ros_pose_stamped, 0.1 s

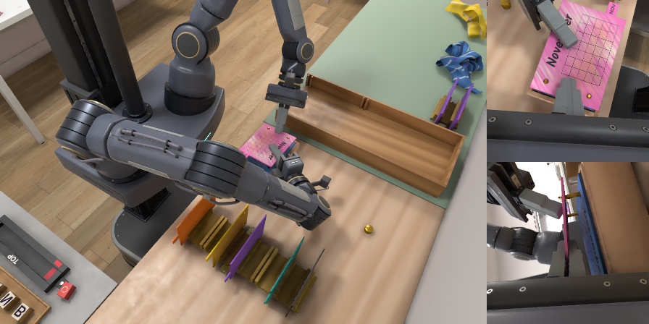R 379 97 88, -80 60 -8, -1 -14 -99, 3. L 358 169 95, 14 -63 -76, -98 -22 0, 0. Base. Camera 626 -473 849, -31 51 -80, 85 52 0
right_pose: {position: {x: 0.3793, y: 0.0971, z: 0.0879}, orientation: {x: -0.677, y: -0.288, z: 0.337, w: 0.587}}
right_gripper: {position: 0.0027}
left_pose: {position: {x: 0.3584, y: 0.1694, z: 0.0946}, orientation: {x: 0.733, y: -0.588, z: 0.267, w: 0.214}}
left_gripper: {position: 0.0000}
base: {forward: 0.0000, left: 0.0000, turn_left: 0.000}

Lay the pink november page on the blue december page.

right_pose: {position: {x: 0.3795, y: 0.0971, z: 0.0853}, orientation: {x: -0.678, y: -0.288, z: 0.337, w: 0.587}}
right_gripper: {position: 0.0005}
left_pose: {position: {x: 0.3587, y: 0.1695, z: 0.0914}, orientation: {x: 0.733, y: -0.588, z: 0.268, w: 0.215}}
left_gripper: {position: 0.0004}
base: {forward: 0.0001, left: 0.0000, turn_left: 0.000}
